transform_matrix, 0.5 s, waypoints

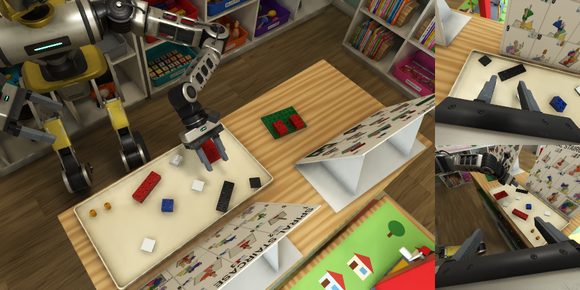R 362 -43 239, 31 76 -57, 95 -25 19, 110. L 555 313 90, 71 16 -68, 22 -98 0, 45. Camera 973 78 902, -48 27 -83, 44 90 4
right matrix: 0.000 0.950 0.311 0.362 0.604 -0.248 0.757 -0.043 0.797 0.188 -0.574 0.239; gripper: 0.110
left matrix: 0.668 0.220 0.711 0.555 0.148 -0.975 0.163 0.313 0.729 -0.004 -0.684 0.090; gripper: 0.045

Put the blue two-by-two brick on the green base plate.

left matrix: 0.645 -0.347 0.681 0.578 -0.243 -0.938 -0.248 0.169 0.725 -0.005 -0.689 0.079
